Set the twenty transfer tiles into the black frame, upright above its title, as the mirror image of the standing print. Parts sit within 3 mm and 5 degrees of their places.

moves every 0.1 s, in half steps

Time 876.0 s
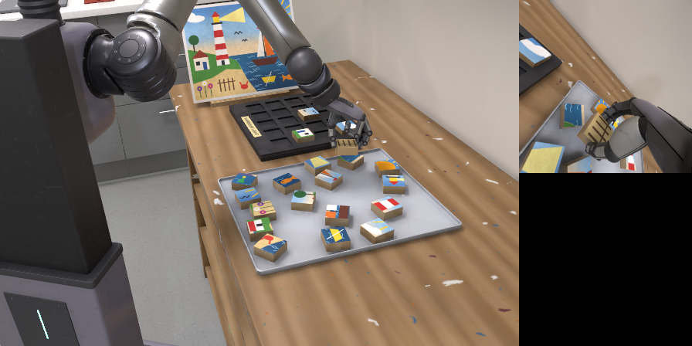C530 R540629503496600495600504501039t512513605i520565606m506565606r492536547e472529520

R421498594498394504500t501514498i500493499m500493498e431524545
R421500594497394502500t501513498
R421500594497394502500t501512498i500494499m500494499
R420500593497396502500t501511498
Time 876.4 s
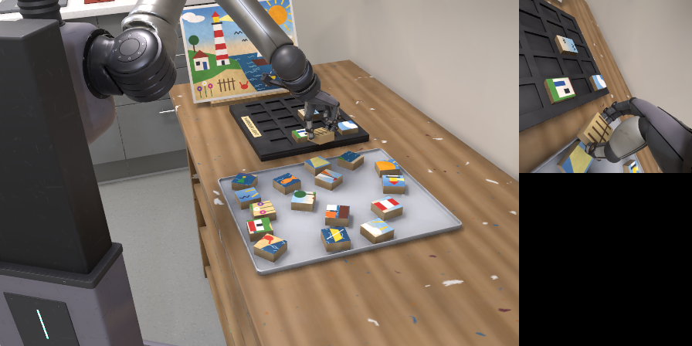C530 R528629518499600491582506557039t512513605i520565606m506565605r492536547e461532526

R420498593496396501500i499495499m499495499
R421498594497396499500
R421498594497396499500t501514498i499494499m500494498e464508511
R420502593497396499500t501516497i500492499m500492498e470510510
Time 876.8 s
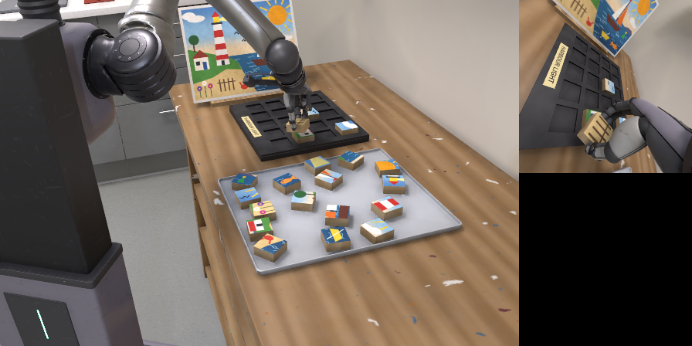C530 R514629535506599490530508595039t513513604i520565605m505565605r492536547e455533528

R422506589497398499500t501517497e487500502
R427510583499406498500i499491499e496498501
R441512567499424498500e501502502
R457516547499446498500t501516497i499492499
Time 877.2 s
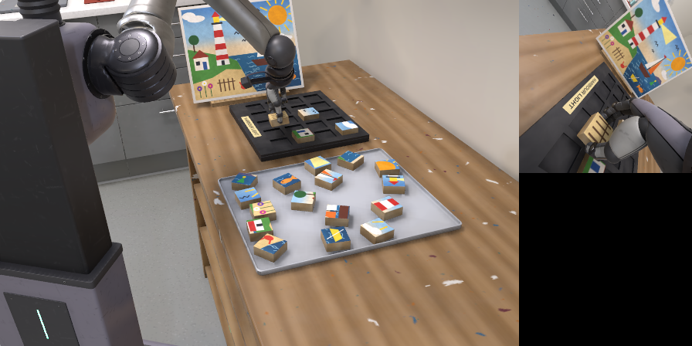C530 R503631548511599492481510598039t513513604i520565605m505565605r492536547e453533528

R474512526500468500500
Rt501515498
Ri500493499
Rm500493499
